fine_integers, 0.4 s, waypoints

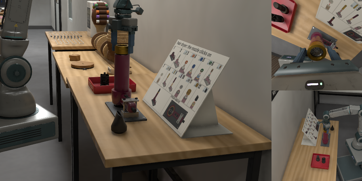R 441 -141 239, -1 -1 -100, 20 -98 0, 75. Base. Camera -388 -1275 471, 60 75 -27, 79 -62 3
44135,-14080,23932,31212,3117,-98,7451,0,0,0

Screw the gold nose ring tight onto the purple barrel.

44172,-14096,23896,27236,15631,-114,7451,4,0,2
